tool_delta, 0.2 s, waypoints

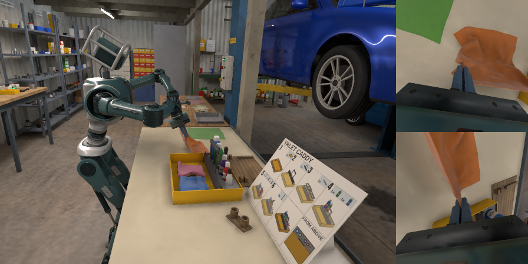R -51 458 1319, 40 91 7, 90 -41 15, 2. L -89 460 1514, 28 96 5, 17 0 -99, 3. Base. Camera 588, 1 31 95, 100 -4 0

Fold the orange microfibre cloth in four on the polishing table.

R499457519500500500498 L459500525500506500502 B500500500
